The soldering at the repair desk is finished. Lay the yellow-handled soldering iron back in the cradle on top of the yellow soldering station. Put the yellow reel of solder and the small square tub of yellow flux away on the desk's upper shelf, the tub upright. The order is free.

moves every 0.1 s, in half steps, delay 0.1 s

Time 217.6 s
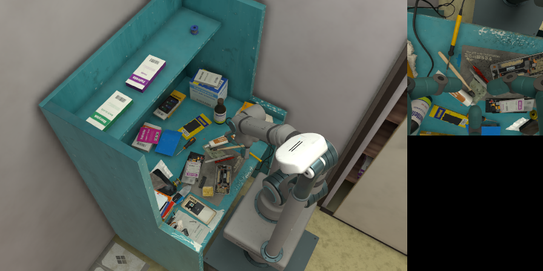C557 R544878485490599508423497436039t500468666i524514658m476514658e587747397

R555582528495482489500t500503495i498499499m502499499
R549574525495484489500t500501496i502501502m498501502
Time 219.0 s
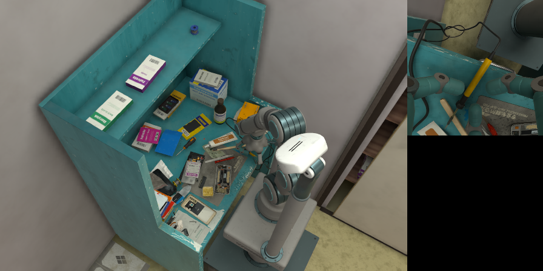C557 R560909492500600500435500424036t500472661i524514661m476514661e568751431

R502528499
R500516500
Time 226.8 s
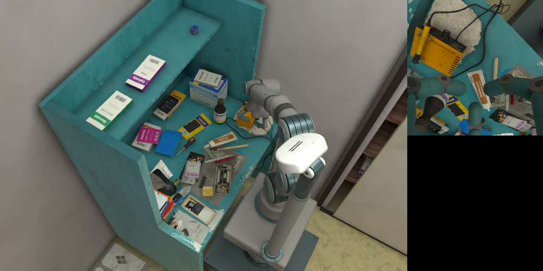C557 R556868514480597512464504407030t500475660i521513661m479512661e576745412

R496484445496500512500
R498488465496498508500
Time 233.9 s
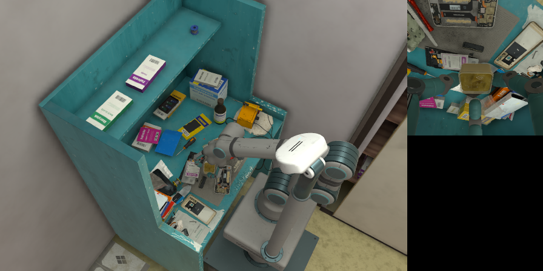C557 R503863457465594503446483418049t500464679i532520678m474515676e607755397

R508412562499514498500
R508414562501514497500
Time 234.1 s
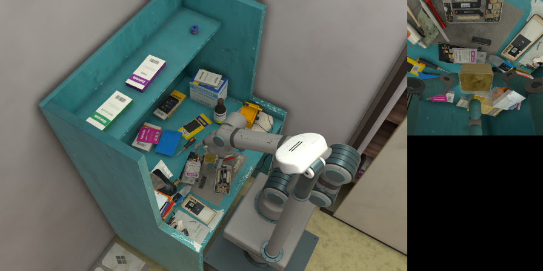C557 R504853464465594504442482421049t500464679i532520678m474515676e606754394

R507412560502514499500
R507412560502514499500
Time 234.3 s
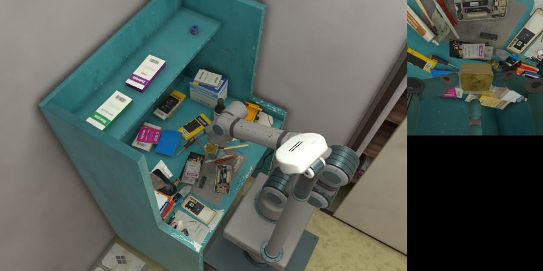C557 R505843470466594506438482424049t500464679i532520678m474515676e603753393

R508412562500514500500
R507414560499514498500i495491498
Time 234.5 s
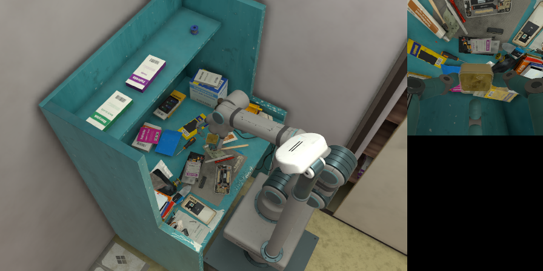C557 R506834477466594508434482427049t500464679i532520678m474515676e600751393

R509414559501514497500
R509414559502514499500
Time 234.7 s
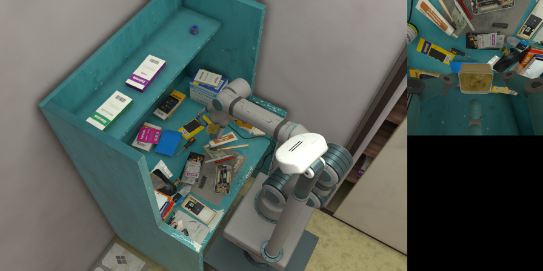C557 R507826482467594509431482430050t500464679i533520679m474515676e598750393

R507414560500514500500
R507414560500514500500
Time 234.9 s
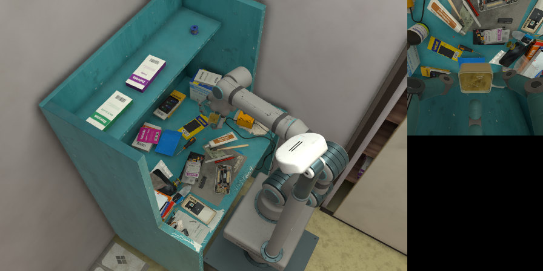C557 R508814491468594511426482435050t500464679i533520679m474515676e593747395

R509414559502514499500
R508414558502514499500
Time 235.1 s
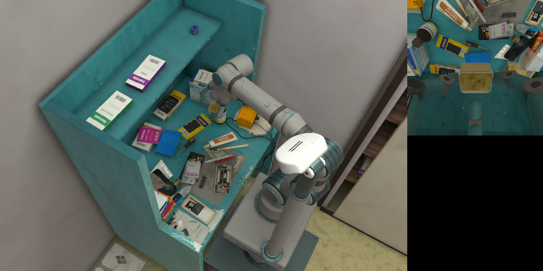C557 R509805497469594513423483439050t500464679i533520679m474515676e589746398

R506414559500514500500
R502416564500514500500
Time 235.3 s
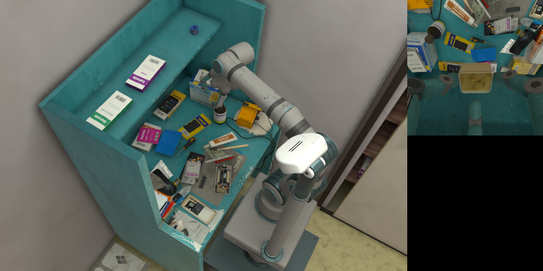C557 R510795504469594515419483443050t500464679i533520679m474515676e584744402

R496420568501516502500
R485430573501516502500
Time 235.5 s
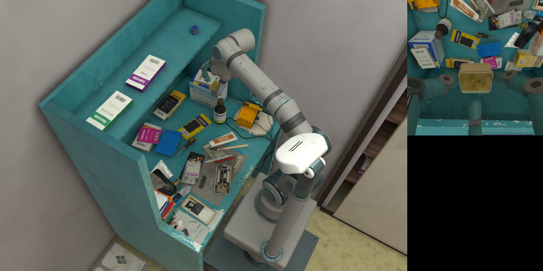C557 R510788510470594516417483447050t500464679i533520679m474515676e582743405

R472440580502514499500
R460452583502514499500
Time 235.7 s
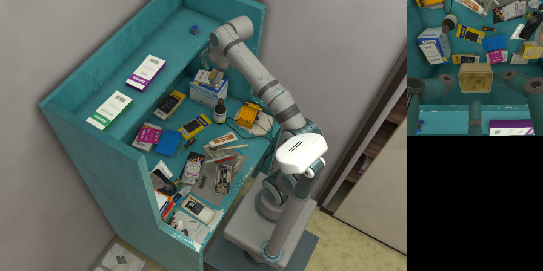C557 R507779520472594518413483453050t500464679i533520679m474515676e573742416

R451462584501514502500
R452472579501514502500
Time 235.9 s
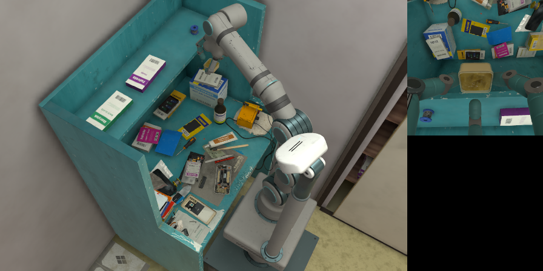C557 R502774530472594520411483458050t500464679i533520679m474515676e566743425

R455480569500512500500
R464482554501508502500
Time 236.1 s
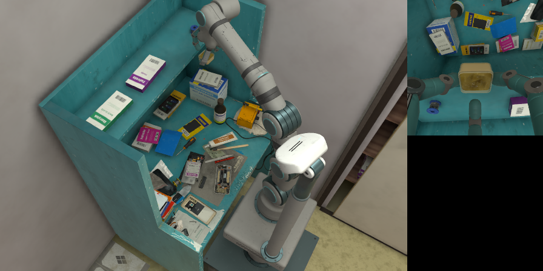C557 R498772536474594521409483461050t500464679i533520679m474515676e563744430

R476488536501506502500
R486492519
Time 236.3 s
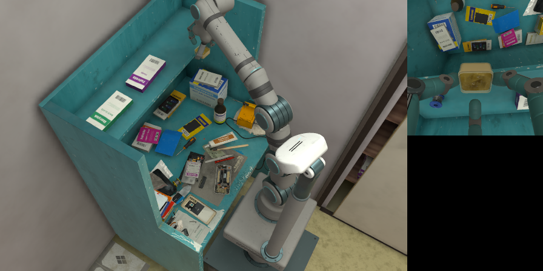C557 R494770542474594521408483464050t500464679i533520679m474515676e556747439

R493498507
hold
